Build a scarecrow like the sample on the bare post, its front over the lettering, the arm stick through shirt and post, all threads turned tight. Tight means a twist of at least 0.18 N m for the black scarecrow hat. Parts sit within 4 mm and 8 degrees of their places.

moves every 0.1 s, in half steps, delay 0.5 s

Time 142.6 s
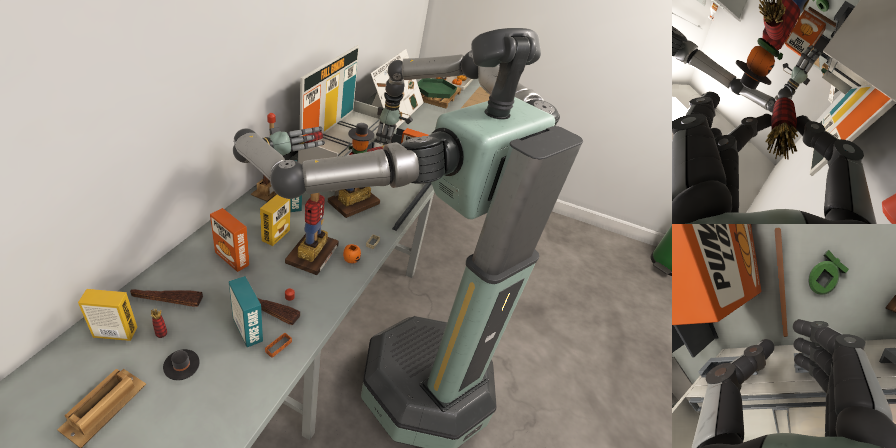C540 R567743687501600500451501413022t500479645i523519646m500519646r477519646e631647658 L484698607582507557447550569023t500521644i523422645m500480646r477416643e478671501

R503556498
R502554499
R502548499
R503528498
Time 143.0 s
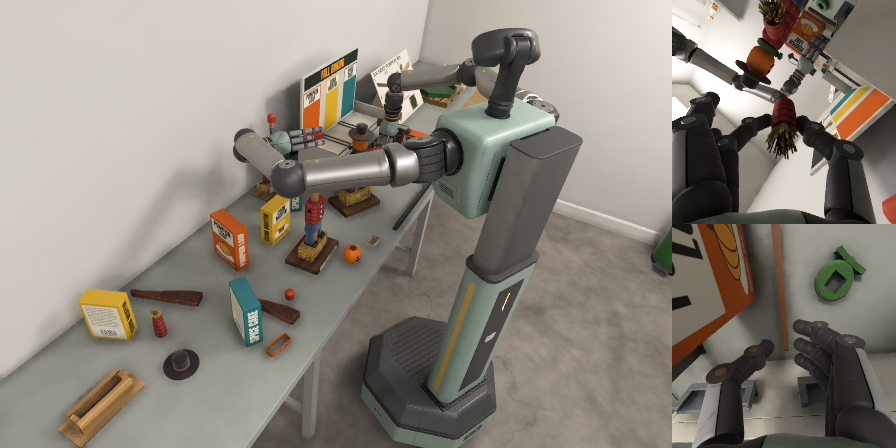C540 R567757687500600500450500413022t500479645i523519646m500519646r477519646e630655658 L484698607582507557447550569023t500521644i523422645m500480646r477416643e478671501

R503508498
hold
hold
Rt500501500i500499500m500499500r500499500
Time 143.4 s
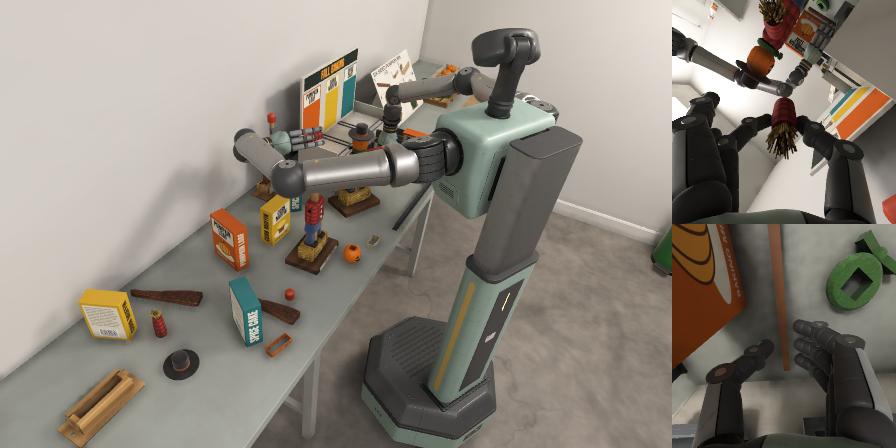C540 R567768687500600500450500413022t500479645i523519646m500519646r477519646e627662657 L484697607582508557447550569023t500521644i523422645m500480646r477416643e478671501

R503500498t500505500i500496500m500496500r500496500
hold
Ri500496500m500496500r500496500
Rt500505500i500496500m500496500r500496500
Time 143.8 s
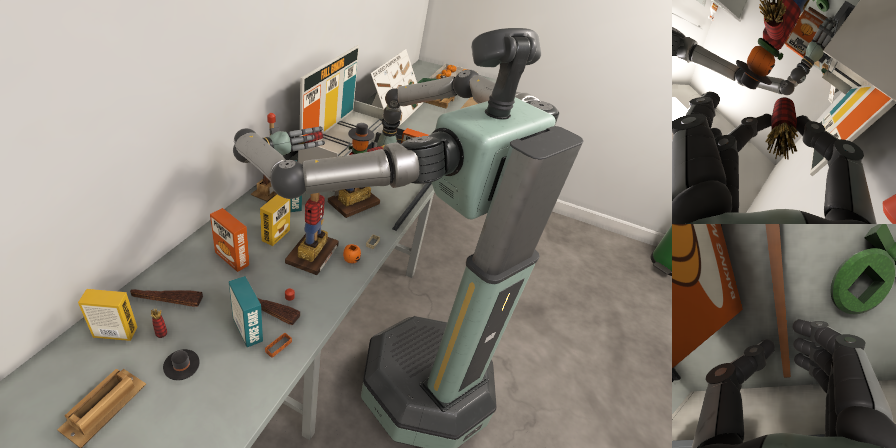C540 R567769687500600500450500414022t500480645i523519646m500519646r477519646e627663657 L484697607582507557447550569023t500521644i523422645m500480646r477416643e478671501

Rt500505500i500496500m500496500r500496500
Ri500496500m500496500r500496500
Rt500505500i500496500m500496500r500495500
Rt500499500i500495500m500495500
Rt500501500i500499500m500499500r500499500
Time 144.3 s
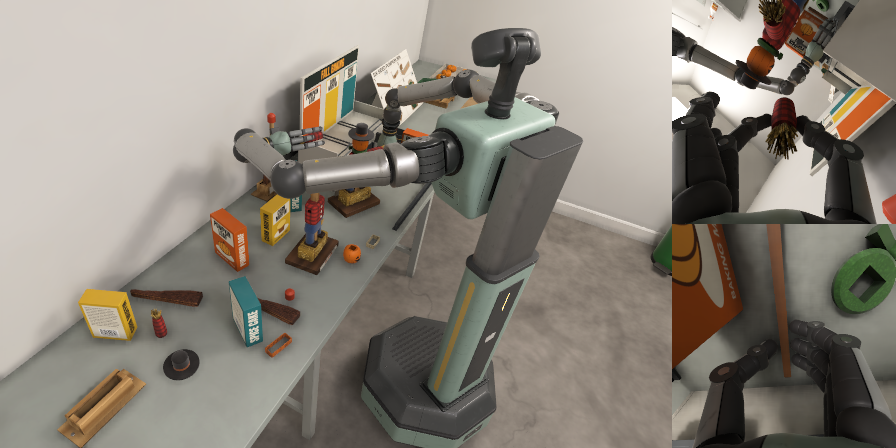C540 R567768687500600500450500414012t500484645i523514646m500514646r477514646e627663657 L484697607582507557447550569023t500521644i523422645m500480646r477416643e478671501

Rt500509496i500496498m500496498r500496498
Rt500519491i500493496m500493496r500492496
Rt500525487i500489495m500489495r500489495
Rt500523488
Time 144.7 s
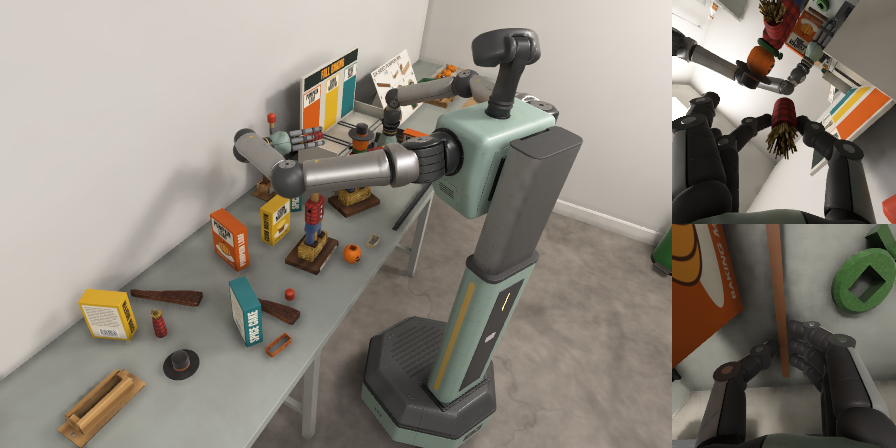C540 R567768687500600500450500413007t500485645i523511647m500511647r477511647e627663657 L484697607582507557447550569023t500521644i523422645m500480646r477416643e478671501

Ri500488495m500489495r500489495
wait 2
R502472496 L504474500
R502444496 L504448500
R502426499 L503438498
R506420494e508450502 L505444497
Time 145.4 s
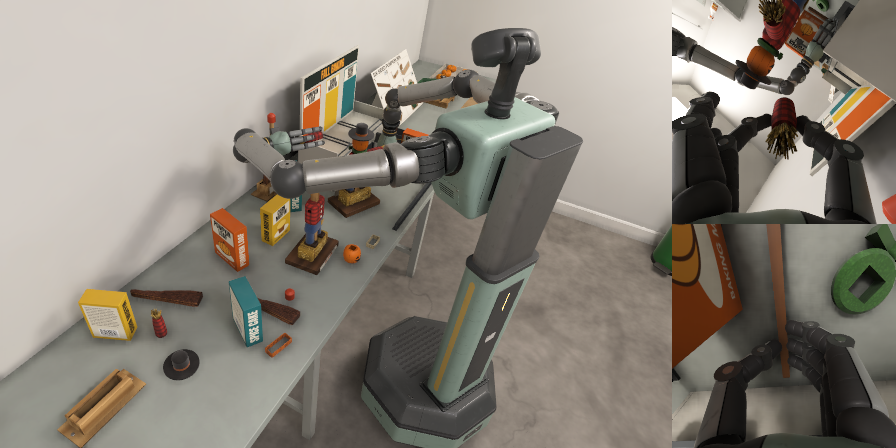C540 R567769687500600500450500413004t500488644i523510646m500510646r477510646e627663657 L484697607582507557447550569023t500521644i523422645m500480646r477416643e478671501

R519414489494496497500 L504464500
R531406486489490493500
R520396486491488496500e504428491
R497386488494490501500e500420484
R482382485499492505500e491418477
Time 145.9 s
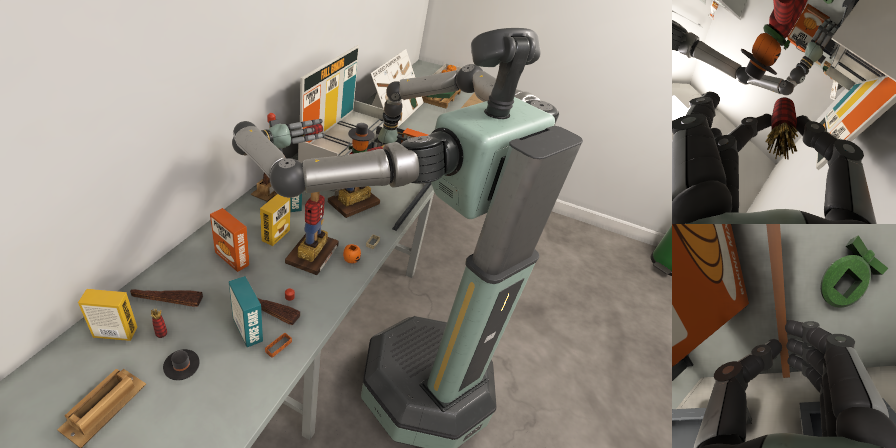C540 R567755686500600500450500413004t500488644i523510646m500510646r477510646e631654659 L484686607582508557447550569023t500521644i523422645m500480646r477416643e478668499

R474384483501492506500e489424474
R470386480504492507500e487428470
R471388478506494506500e489428465
R475388473506496506500e491432464
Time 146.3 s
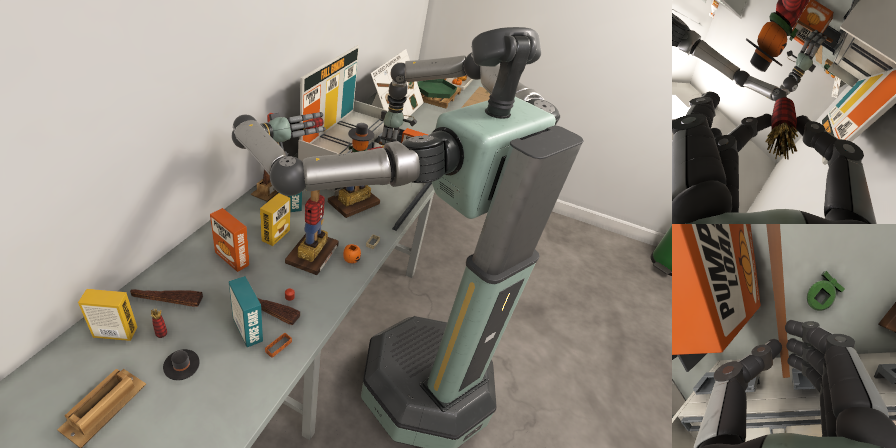C540 R571736684502600495456496410004t500488644i523510646m500510646r477510646e634639658 L484685607582508557447550569023t500521644i523422645m500480646r477416643e478668499

R476388467506496506500e492432458
R481390463507498505500e491432452
R488392456506502503500e492432447
R499396447503508498500e494432441
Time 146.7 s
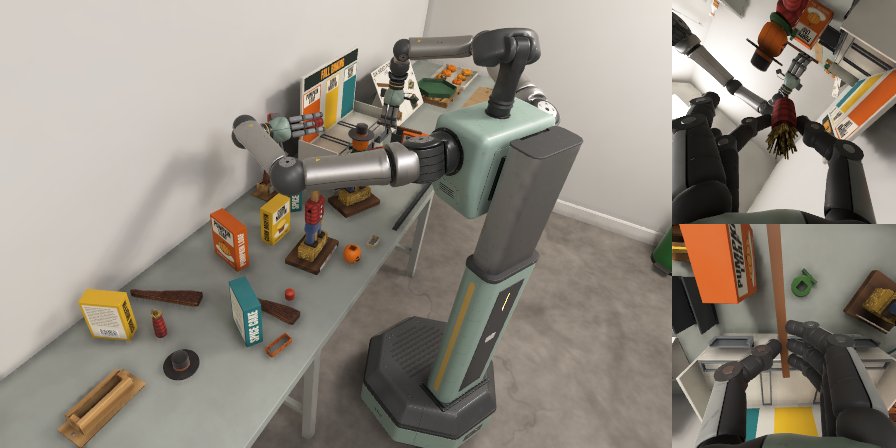C540 R564711680497600497461496408004t500488644i523510646m500510646r477510646e634621652 L484685607582507557448550569023t500521644i523422645m500480646r477416643e478667499

R511408443500514496500e493434437
R522432450496518493500e494448446
R530456464492518491500e493464456
R522480482494512494500e492482474
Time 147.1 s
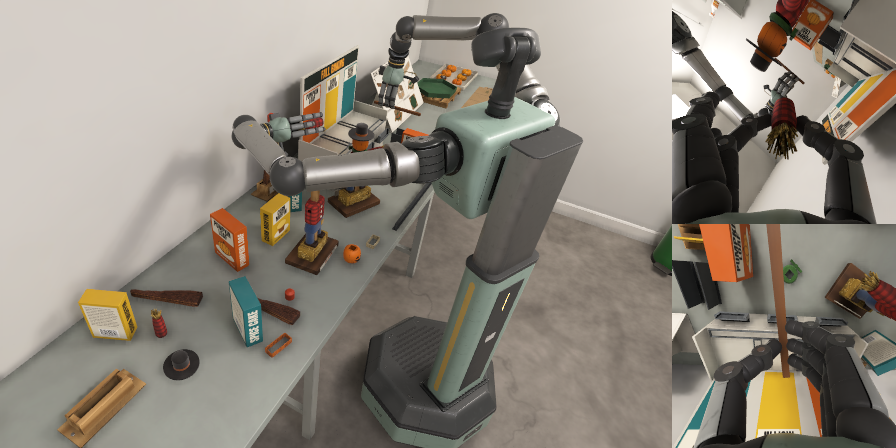C540 R559687673494600502463499407004t500488644i523510646m500510646r477510646e634606642 L484685607582507557448550569023t500521644i523422645m500480646r477416643e478668499

R510494494
hold
hold
hold
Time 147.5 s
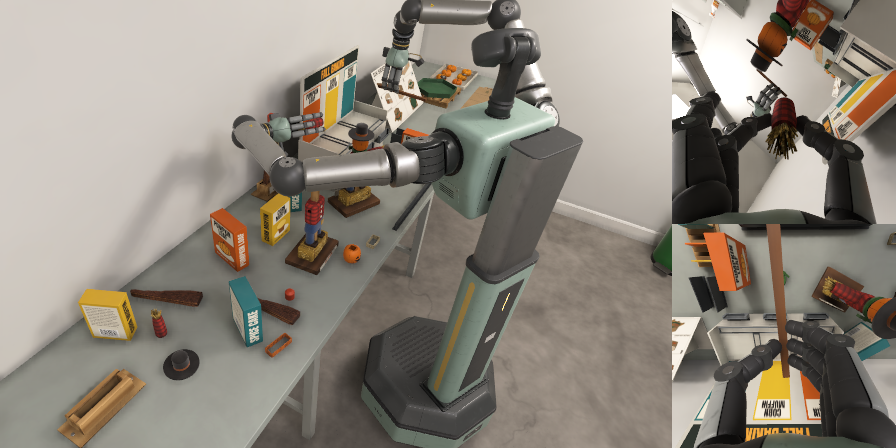C540 R562669662498600502453500412004t500488644i523510646m500510646r477510646e635594630 L484685607582507557448550569023t500521644i523422645m500480646r477416643e478667500

B496504504
B490511511
B483518518
B476525526
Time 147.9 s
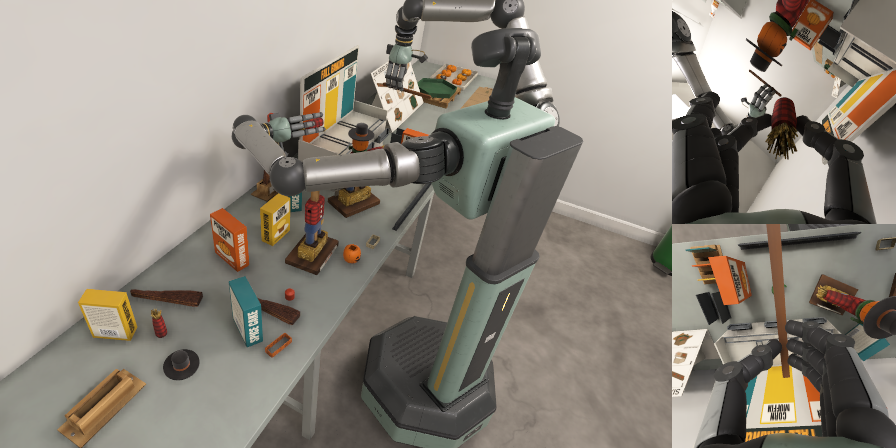C540 R563668660500600500450500413004t500488644i523510646m500510646r477510646e635593629 L484685607582508557447550569023t500521644i523422645m500480646r477416643e478668500

B469532533
B463538538
B459542542
B456544546
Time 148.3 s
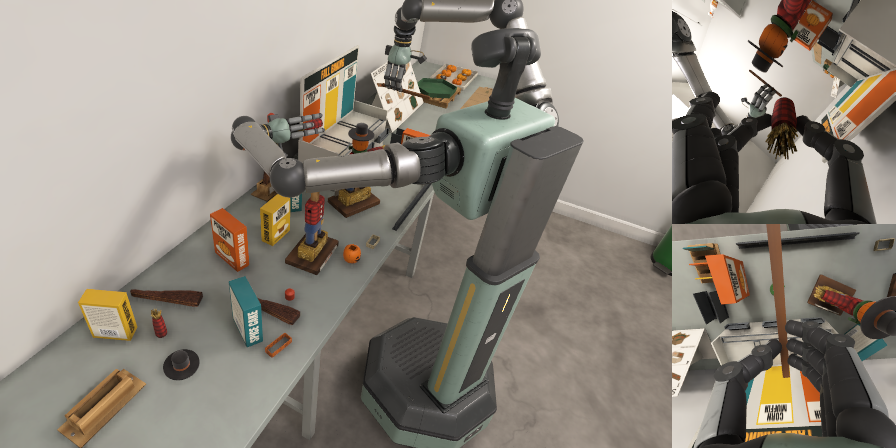C540 R560669656499600500452499412004t500488644i523510646m500510646r477510646e631593624 L482685601581508559446550568023t500521644i523422645m500480646r477416643e477667490

B453546549
B452547550
B452548550
B454546549
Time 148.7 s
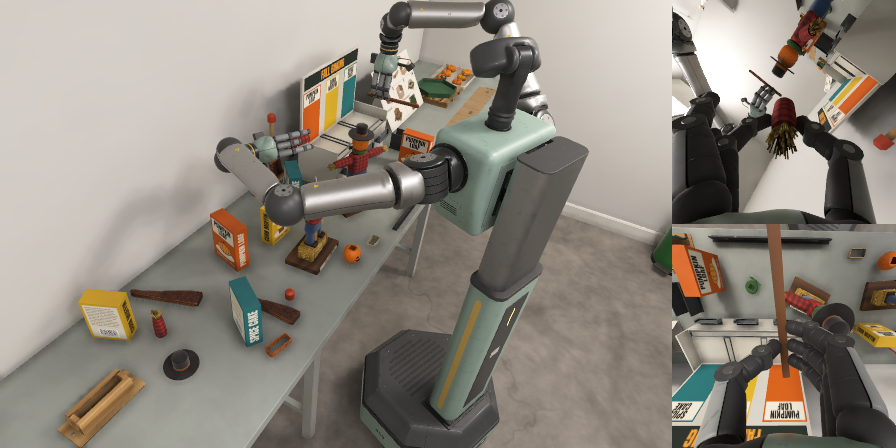C540 R543668628499600500461500408004t500488644i523510646m500510646r477510646e617593603 L471685566574508567439550562023t500521644i523422645m500480646r477416643e479667452

B456544546
B460540541
B465535536
B471530531
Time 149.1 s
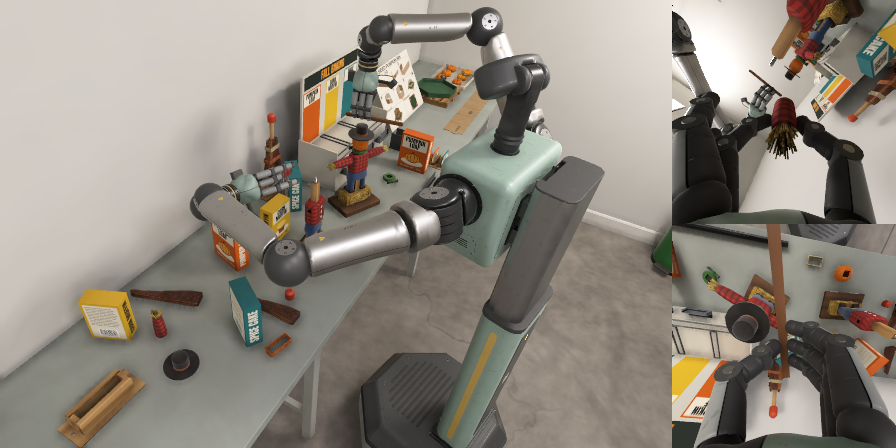C540 R525668587500600500475500403004t500488644i523510646m500510646r477510646e601593572 L463685515564507577431550552023t500521644i523422645m500480646r477416643e487668403

Rt500521489r500488495 B477524525
B484517518
B492509510
hold
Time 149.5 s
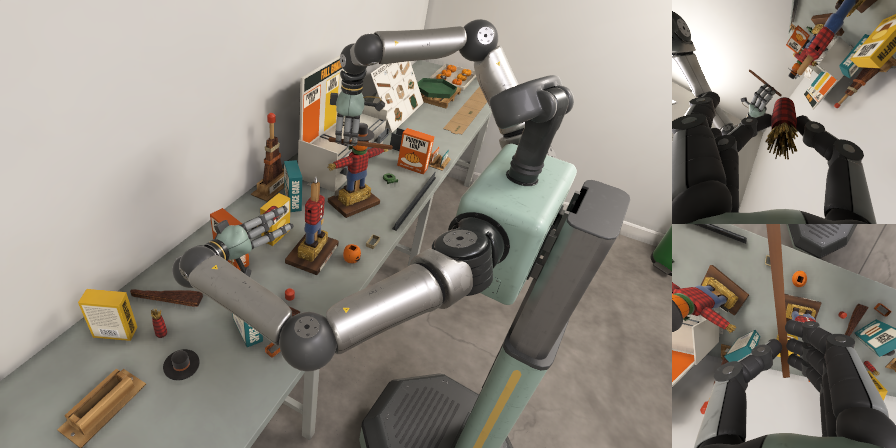C540 R513668547500600500489500401004t500488644i523510646m500510646r477510646e591593545 L462685467553507585425550543023t500521644i523422645m500480646r477416643e500668363

hold
hold
hold
hold
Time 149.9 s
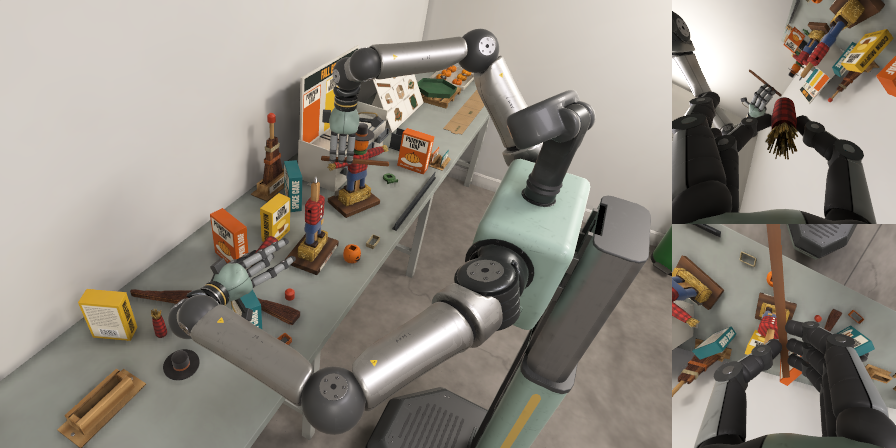C540 R510668526499600500496500400004t500488644i523510646m500510646r477510646e588593532 L464685443546507588422550537023t500521644i523422645m500480646r477416643e507668345

hold
hold
hold
hold
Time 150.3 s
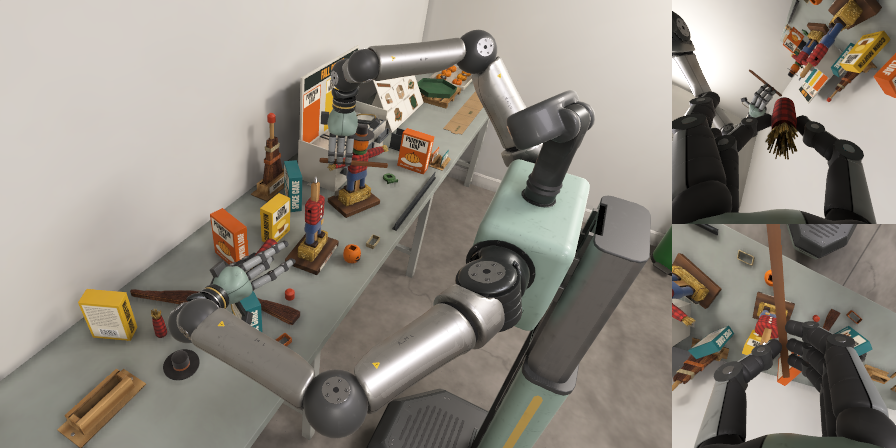C540 R509669529500600499495499400004t500488644i523510646m500510646r477510646e588593533 L464685445547508588422550537023t500521644i523422645m500480646r477416643e507668345

hold
R502524480500496500500
R502554460500488500500
R500586452500478500500
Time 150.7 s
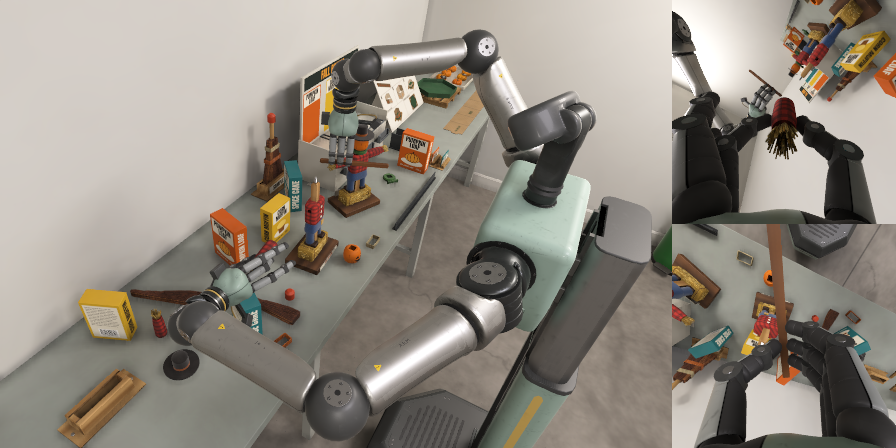C540 R510668527499600500496500400004t500488644i523510646m500510646r477510646e588593532 L464685443547507588422550537023t500521644i523422645m500480646r477416643e507668345

R499606450500466500500
R500618449500458500500
R500620452498454501500e457544502
R500620452498450501500
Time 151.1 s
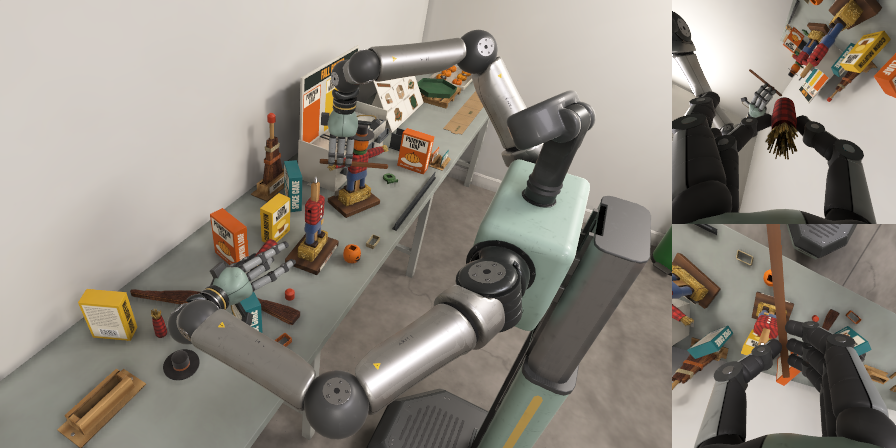C540 R509672524500600500498500400004t500488644i523510646m500510646r477510646e586595534 L464685444547508588422550537023t500521644i523422645m500480646r477416643e507668345

R502618455499448503500
R502620460499448503500
R500622463500448500500
R500624463500450500500
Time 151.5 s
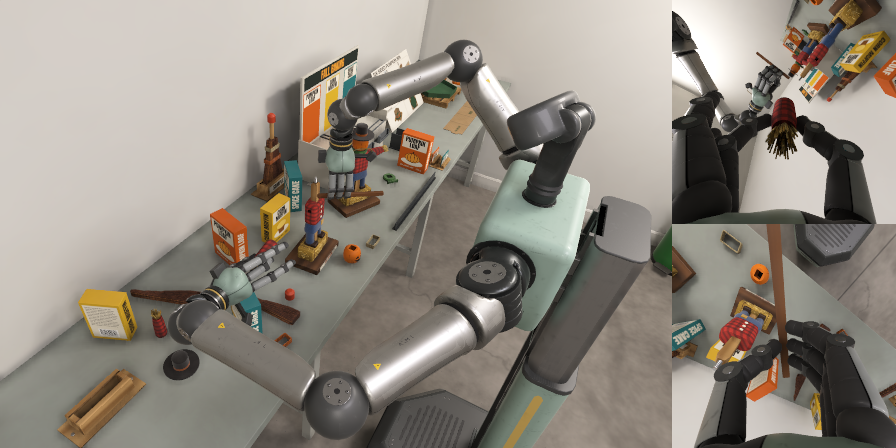C540 R508699512500600500529500404004t500488644i523510646m500510646r477510646e578604537 L464685444547508588422550537023t500521644i523422645m500480646r477416643e507668345

R500622463498454501500e448582482
R502624467499456503500e451600491
R502622471499462503500e457610493
R502604480501476502500e468602493
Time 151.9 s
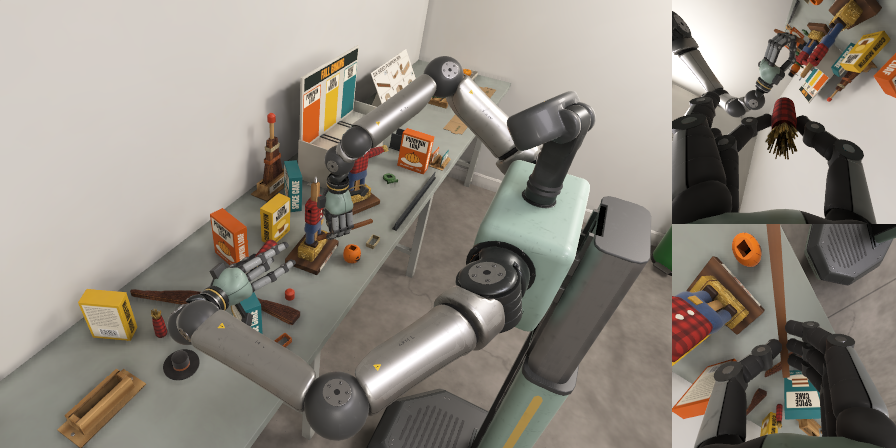C540 R508726503500600500563500423004t500488644i523510646m500510646r477510646e567616534 L464685444547508588422550537023t500521644i523422645m500480646r477416643e507668345

R502580487500488500500e480574489
R501542495
hold
hold
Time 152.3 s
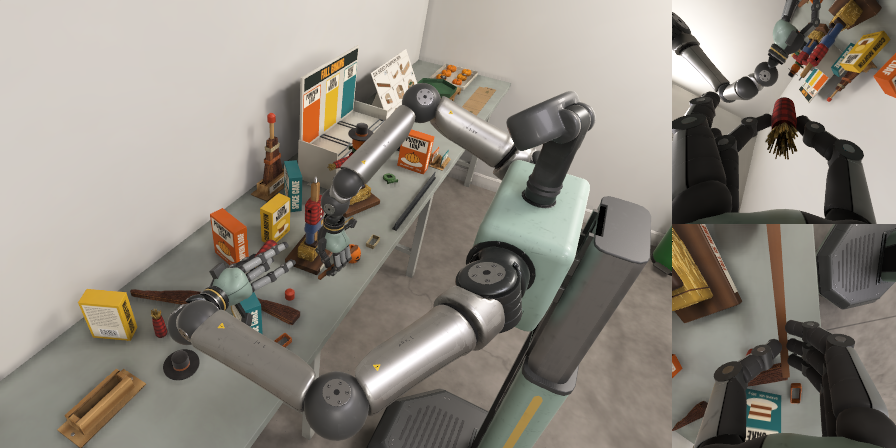C540 R507749496500600500583500444004t500488644i523510646m500510646r477510646e557636531 L464685444547508588422550537023t500521644i523422645m500480646r477416643e507667345

R503498501
hold
R503498501
hold
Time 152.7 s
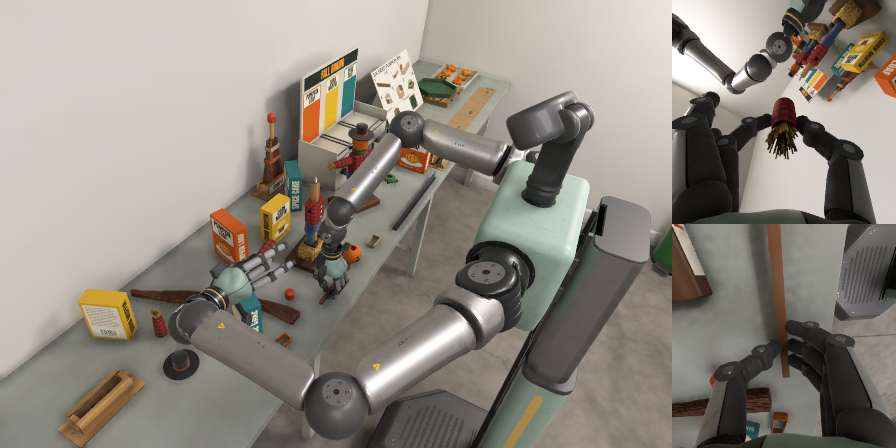C540 R507764494501600500588499452004t500488644i523510646m500510646r477510646e554646530 L464685444547508588422550537023t500521644i523422645m500480646r477416643e507668345

hold
R503498501
R503502501
R503508501e498516501
R503510501e499526505
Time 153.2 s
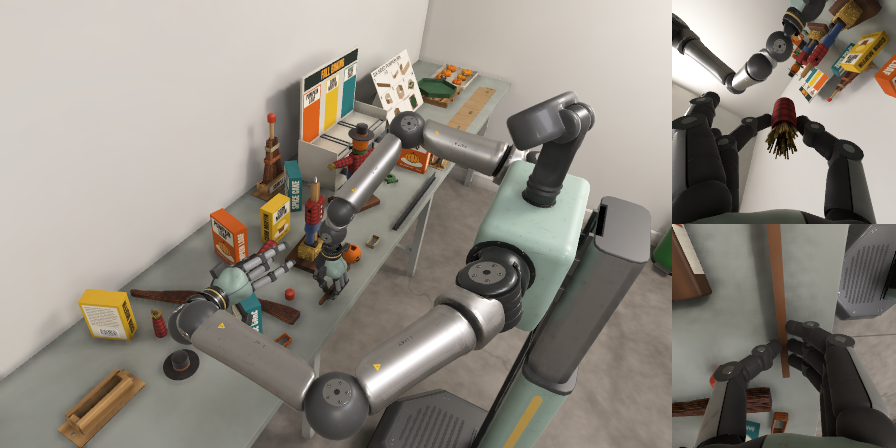C540 R507764494500600500587500452004t500488644i523510646m500510646r477510646e555646530 L464685444547507588422550537023t500521644i523422645m500480646r477415643e507668345

R503508501e500524507
R503508501501500502500t500520490
R504510502
R503508501
R503508501
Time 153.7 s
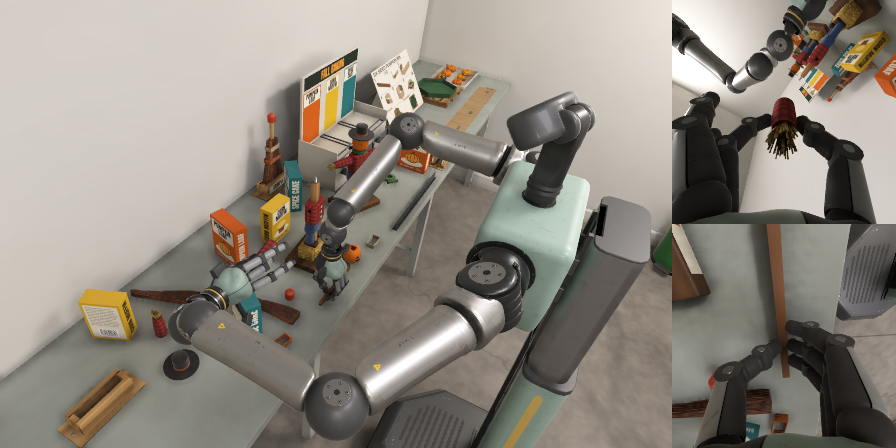C540 R507765494500600500587500452004t500488644i523510646m500510646r477510646e554648531 L464685444547508588422550537023t500521644i523422645m500480646r477415643e507668345

R503508501
R503510501
R503510501
R503498501
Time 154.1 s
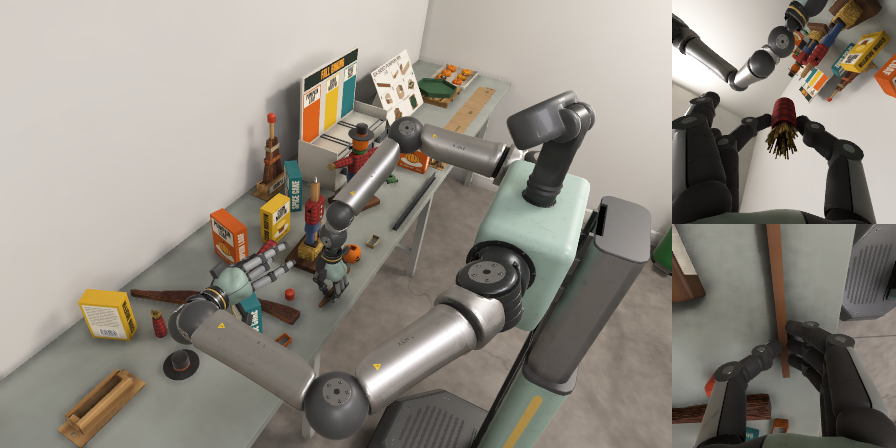C540 R507768494500600500587500452004t500488644i523510646m500510646r477510646e554651531 L464685444547508588422550537023t500521644i523422645m500480646r477415643e507668345

hold
hold
hold
hold
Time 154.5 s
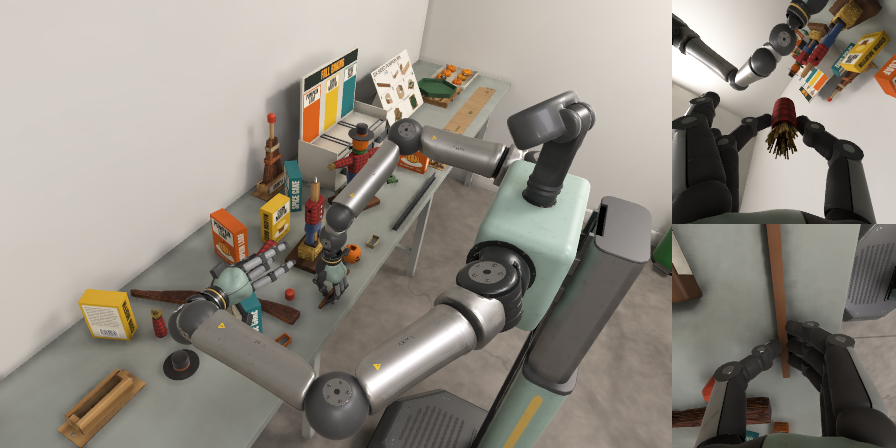C540 R507769494499600501587501452004t500488644i523510646m500510646r477510646e554652531 L464685444547508588422550537023t500521644i523422645m500480646r477415643e507667345

hold
R503498501t500511495i500493497m500494497r500493497
R503496501t500501500i500499500m500499500r500499500
Rt500499500i500501500m500501500r500501500
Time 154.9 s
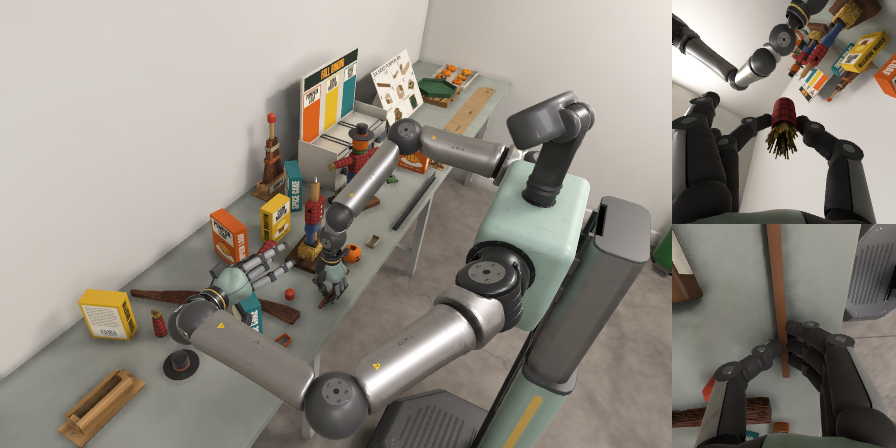C540 R507769494500600501587500452004t500488644i523510646m500510646r477510646e554651531 L464685444547507588422550537023t500521644i523422645m500480646r477415643e507668345

hold
Rt500500499i500501500m500501500r500501500
Rt500500499i500501500m500501500r500501500
Rt500496500i500505500m500505500r500505500
R503494501t500491500i500508500m500508500r500509500
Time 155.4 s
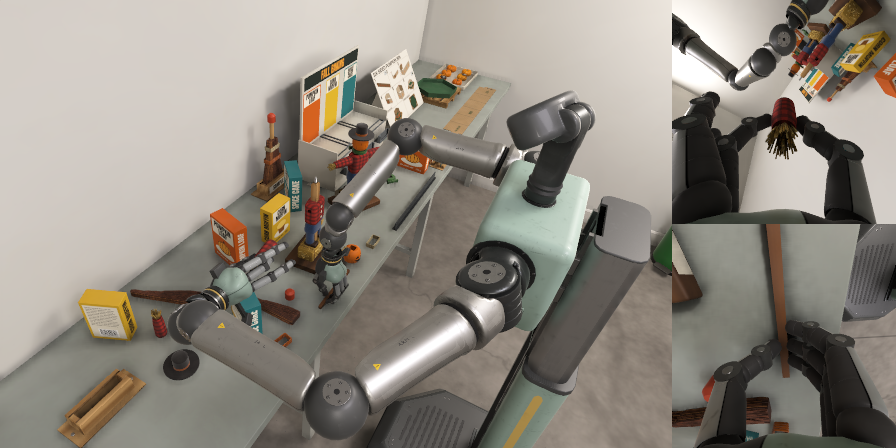C540 R507768494500600501587500452006t500487645i523511646m500511646r477511646e554651531 L464685444547508588422550537023t500521644i523422645m500480646r477415643e507668345

R503472501t500491500i500508500m500508500
R506450506t500498500i500501500m500501500r500501500
R518450536t500499500i500501500m500501500r500501500
R535460568
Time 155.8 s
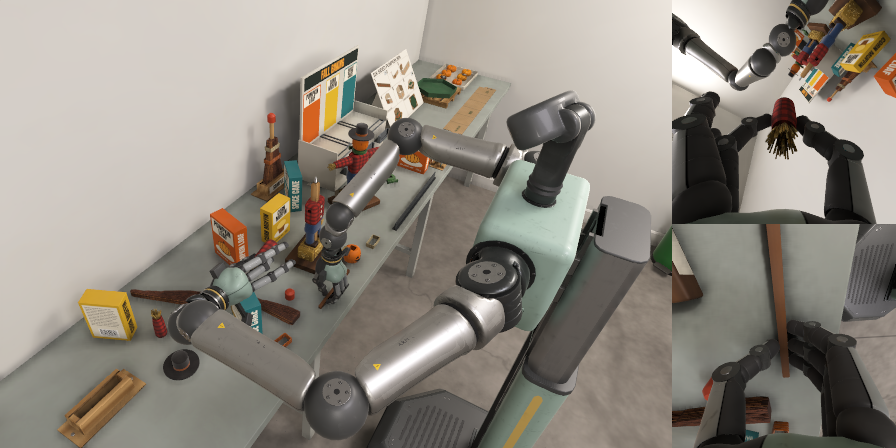C540 R507768494500600501587500452010t500485644i523513646m500513646r477513646e554651531 L464685444547508588422550537023t500521644i523422645m500480646r477415643e507668345

R546464587
R551466588e549464564
R547472572e542470549
R538478550499500498500e535478537
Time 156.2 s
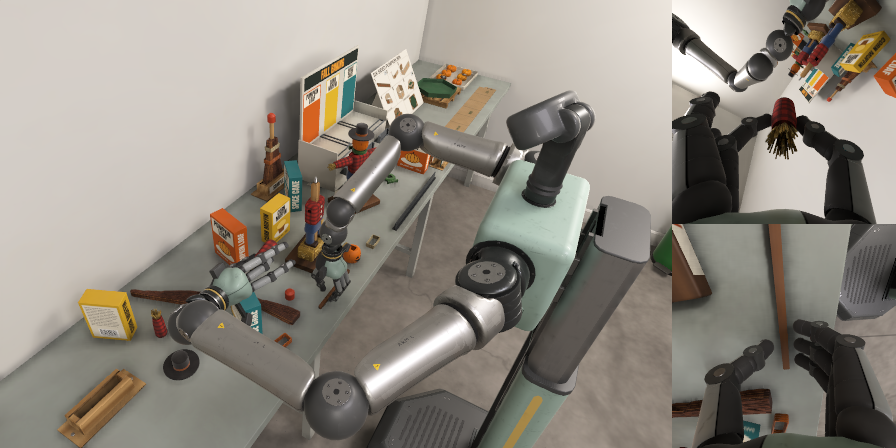C540 R507762495500600501587501452022t500479644i523519646m500519646r477519646e557645535 L464685444547507588422550537023t500521644i523422645m500480646r477415643e507668345

R521486525
R508494509
hold
hold
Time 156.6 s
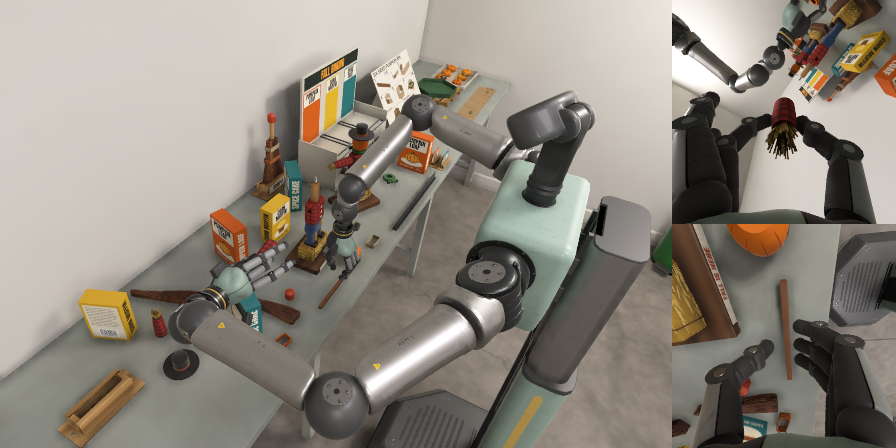C540 R517754513500600501587501451022t500479644i523519646m500519646r477519646e567638550 L464685444547508588422550537023t500521644i523422645m500480646r477415643e507667345

hold
hold
R503518498
R503540498
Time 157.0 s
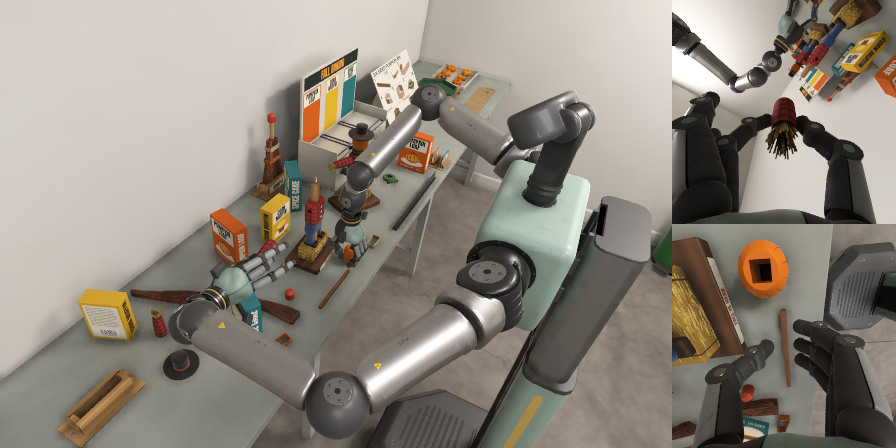C540 R520752518500600500587500452022t500479644i523519646m500519646r477519647e570636553 L464685444547507588422550537023t500521644i523422645m500480646r477415643e507668345

R502552499
R500554500e492556507
R503552501e495556507
R505546501
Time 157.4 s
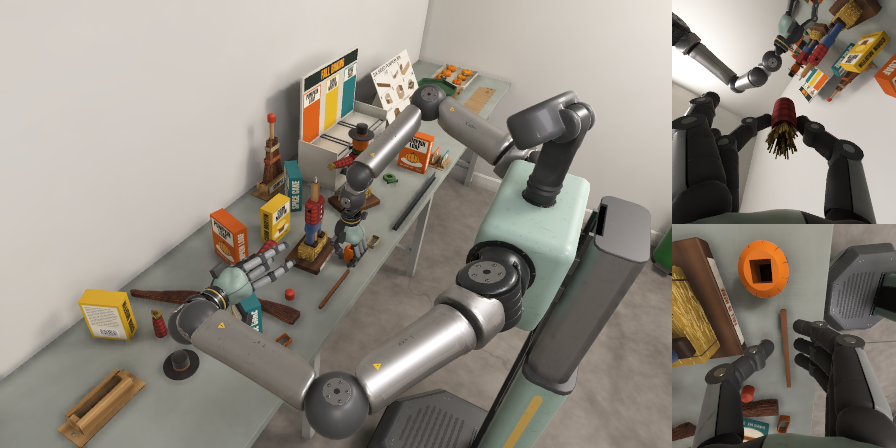C540 R520752518500600500587500452022t500479644i523519646m500519646r477519647e570637552 L464685444547508588422550537023t500521644i523422645m500480646r477415643e507668345

R503526501
R503506501501502502500
hold
R503502501500500500500t500500501
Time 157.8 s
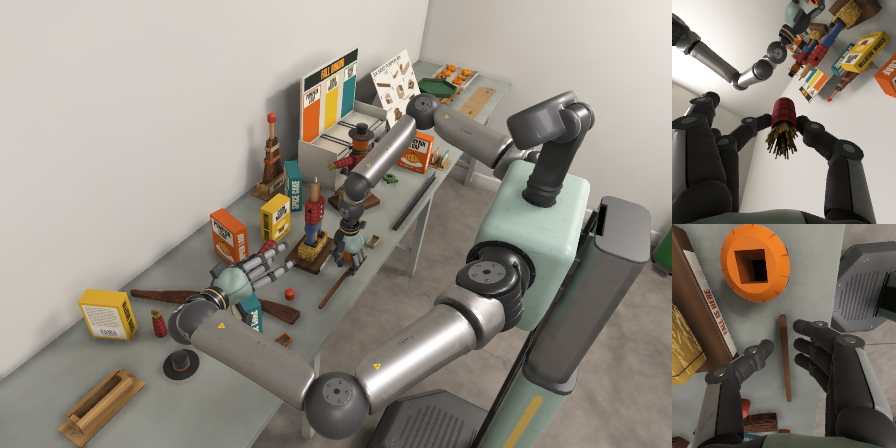C540 R520764518501600500587499451022t500479644i523519646m500519646r477519647e568648553 L464685444547507588422550537023t500521644i523422645m500480646r477415643e507668345

Ri500499500m500499500r500499500
Rt500504500i500496500m500496500r500496500
hold
Rt500504500i500496500m500496500r500496500
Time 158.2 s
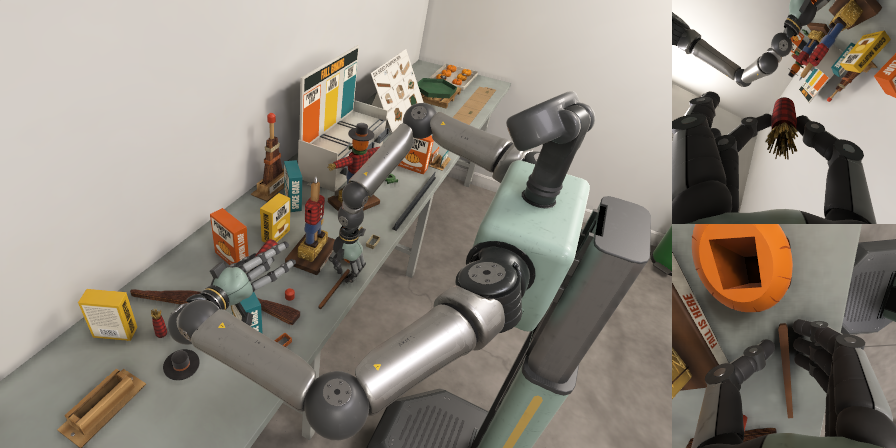C540 R520769518500600500587500451021t500480644i523519646m500519646r477519646e567650553 L464685444547508588422550537023t500521644i523422645m500480646r477415643e507668345

Rt500504500i500496500m500496500r500496500
Ri500496500m500496500r500496500
Rt500504500i500496500m500496500r500496500
Ri500495500m500496500r500496500
Rt500504500m500496500r500496500
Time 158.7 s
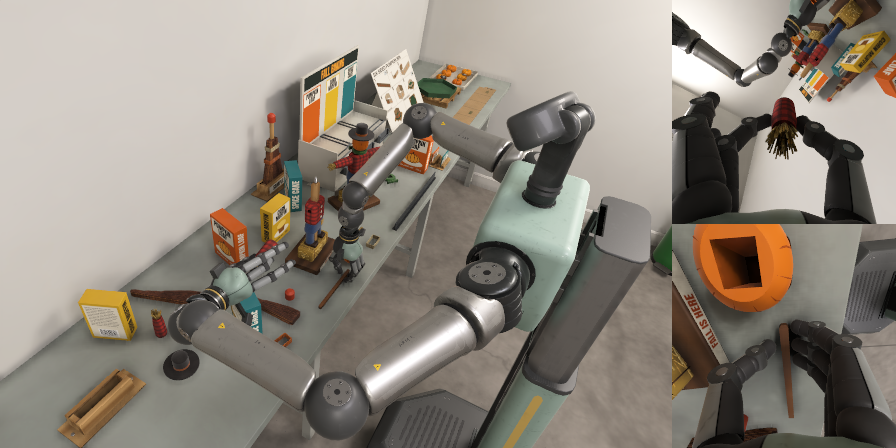C540 R520769518500600501587500451015t500483644i523515646m500515646r477515646e567650553 L464685444547507588422550537023t500521644i523422645m500480646r477415642e507668345

Rt500499500i500495500m500495500r500496500
Rt500500501i500499500m500499500r500499500
Rt500509496i500496498m500496498r500496498
Rt500518491i500493496m500493496r500493496
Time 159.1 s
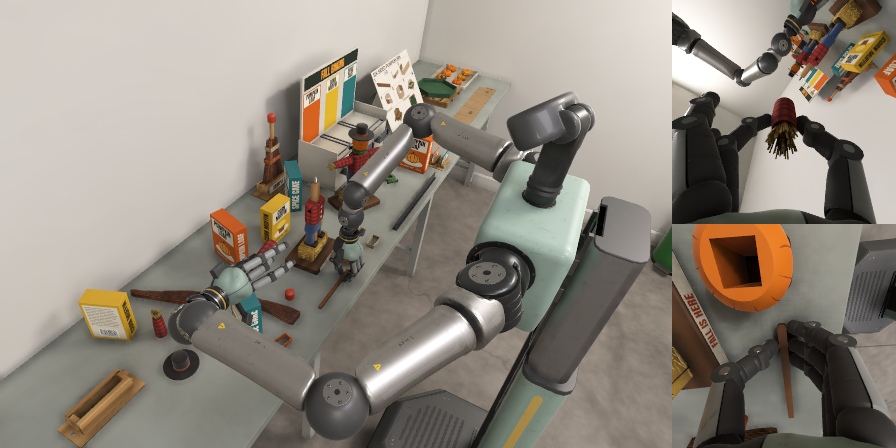C540 R520769518500600501587501451008t500485645i523511647m500511646r477511646e567650553 L464685444547508588422550537023t500521644i523422645m500480646r477415642e507668345

Rt500524488i500489495m500489495r500489495
hold
Rt500521489
Ri500489495
hold
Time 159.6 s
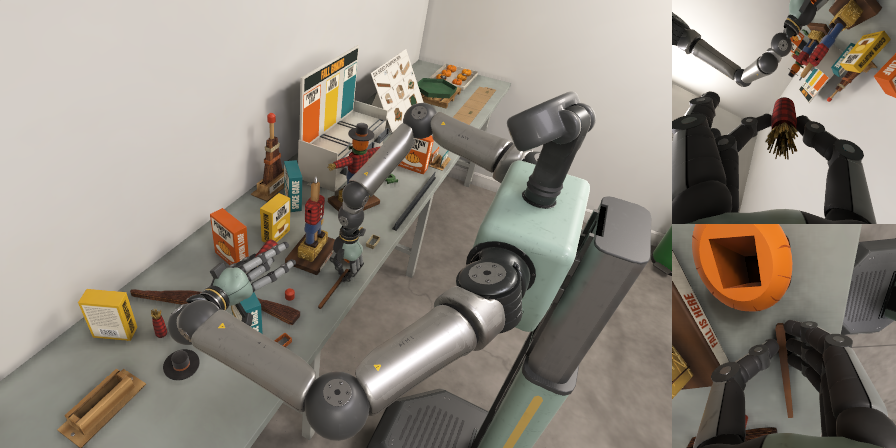C540 R520769518500600501587501451005t500486644i523509646m500509646r477510646e567650553 L464685444547508588422550537023t500521644i523422645m500480646r477415642e507668345

hold
R504470502
R506436506502500503500
R506404518508500518500
R512388532516498532500
R515384549522498543500e571416539
R516390560525498548500e578424538
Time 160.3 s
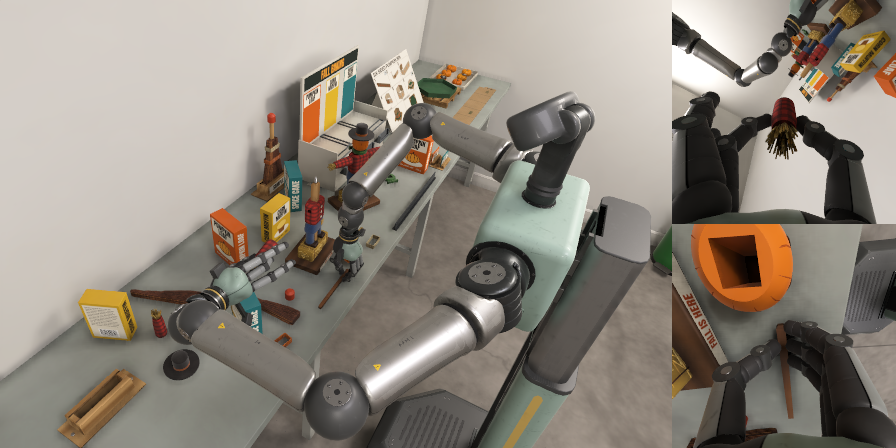C540 R520767518500600500587500451004t500487644i523509646m500509646r477510646e567649553 L464685444547508588422550537023t500521644i523422645m500480646r477415642e507668345

R516398572527498554500e590454547
R517408581528498556500e602492561
R517418589529498557500e617536573
R516428592529498557500e630560573 Lm500521492
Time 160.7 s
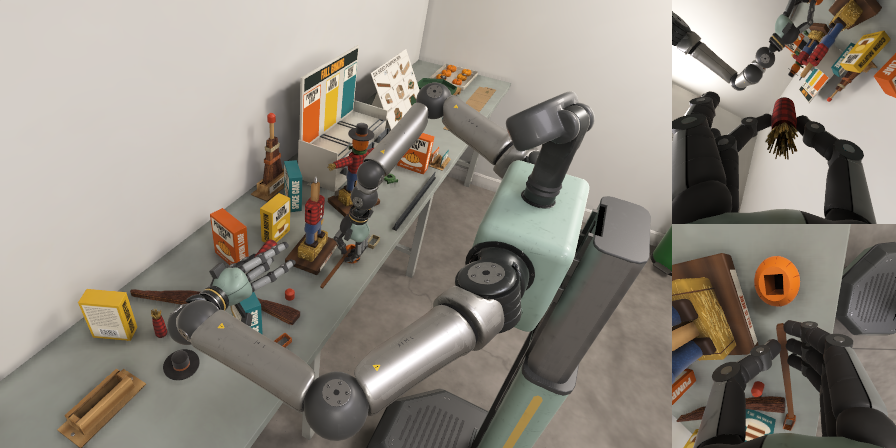C540 R521744525478597511585524453004t500487644i523509646m500509646r477510646e580632561 L464685444547507588422550537023t500521644i523422645m500480646r477415642e507668345

R515452577523500544500e617562555
R512472556517500529500e597556536
R505484541513500522500e588554525
R504486535509498520500e595560521
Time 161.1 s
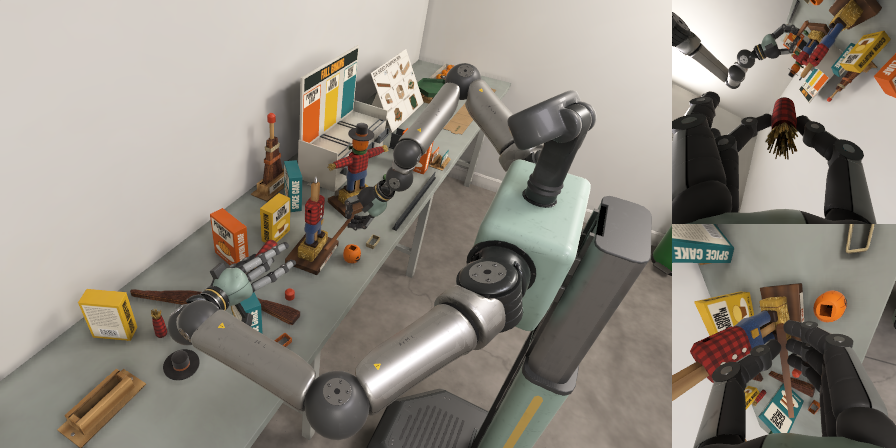C540 R523723542441576528567565464004t500487644i523509646m500509646r477510646e603629574 L464685444547507588422550537023t500521644i523422645m500480646r477415642e507667345

R505484536509498520500e602568512
R509484539510498522500e594568506
R507486544510500522500e574564501
R506488550510500522500e553556495
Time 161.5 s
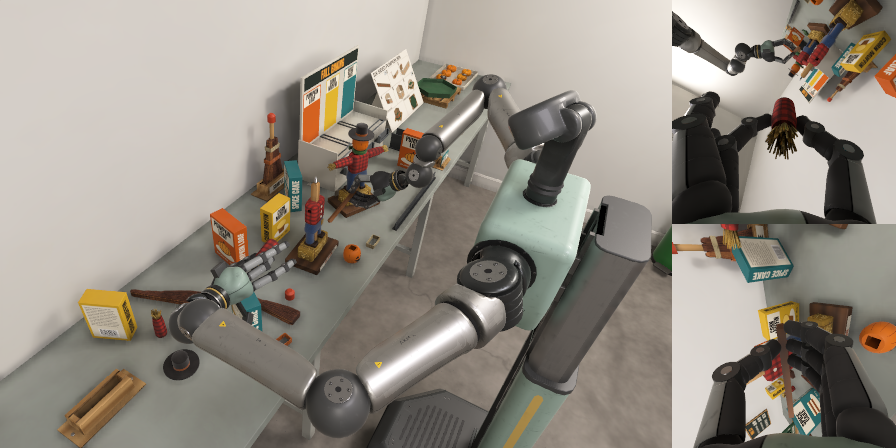C540 R525715556424553537546585475004t500487644i523509646m500509646r477510646e625641584 L464685444547508588422550537023t500521644i523422645m500480646r477415642e507668345

R504492551512498521500e535544496
R506494550512498521500t500520490m500488495r500488495e521534497
R507496547510498522500e511528498
R503504565513500527500e496528498
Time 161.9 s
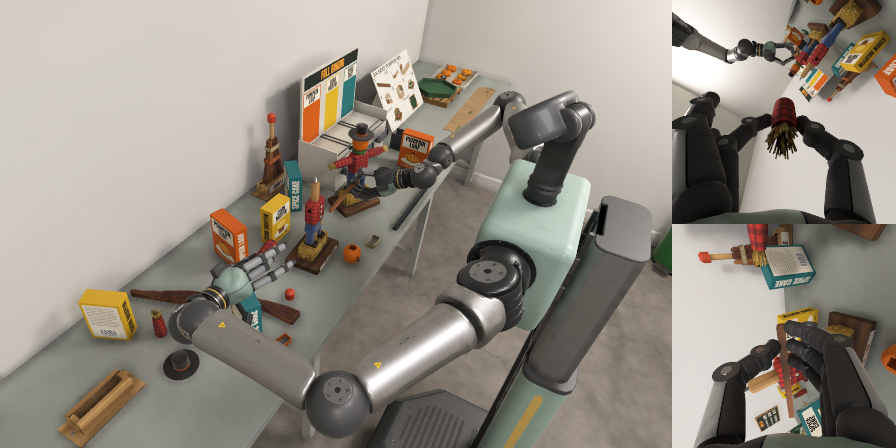C540 R526712564418541540535591480004t500487643i523509646m500509646r477510646e645654585 L464685444547508588422550537023t500521644i523422645m500480646r477414642e507668345

R498522592518500536500e475544501
R489540589516498532500e463556500
R476546558512498521500e452552500
R474534522
